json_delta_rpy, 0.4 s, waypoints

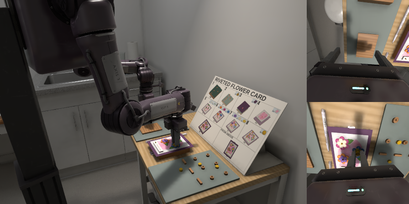R 413 -137 52, 0 0 -100, -14 -99 0, 13. L 457 125 87, 0 0 -100, -31 -95 0, 110. Base. Camera -127 -729 567, 55 75 -37, 79 -61 -6

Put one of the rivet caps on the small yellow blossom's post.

{"right": {"position": {"x": 0.0, "y": 0.1, "z": -2.0}, "rotation": {"roll": 0.0, "pitch": 0.5, "yaw": 0.6}, "grip": 0.08}, "left": {"position": {"x": -0.3, "y": -0.4, "z": 0.2}, "rotation": {"roll": -0.5, "pitch": -0.1, "yaw": -0.2}}, "base": {"forward": 0.4, "left": 0.0, "turn_left": 0.1}}
